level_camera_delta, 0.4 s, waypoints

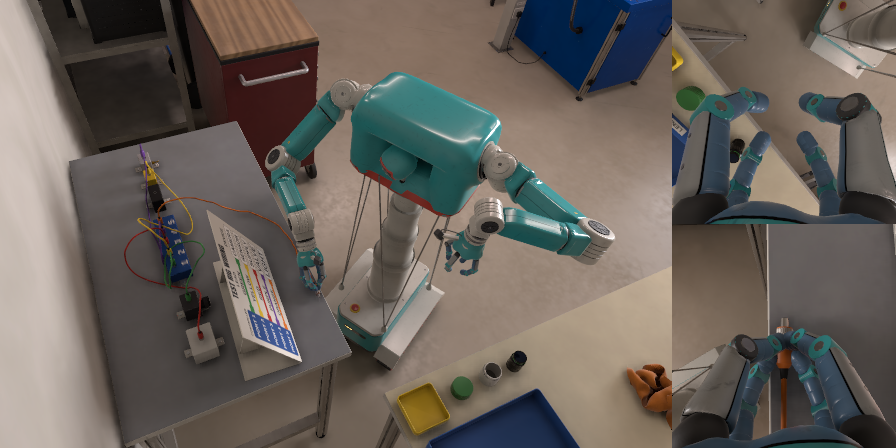R 19 1392 849, 25 75 -61, -86 47 21, 8, tips 0 -5 123, 6 0 123, 0 17 123, -16 0 123. L 395 1148 785, -13 99 1, -61 -9 79, 39, tips 0 26 123, 26 0 123, 0 -26 123, -26 0 123. Base. Camera 1419, 5 78 62, 100 -6 0

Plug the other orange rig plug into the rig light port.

R500479500500500500492t500513492i479500487m500480490r519500490 L500500500500500500501t500500500i500500500m500500500r500500500 B500500500
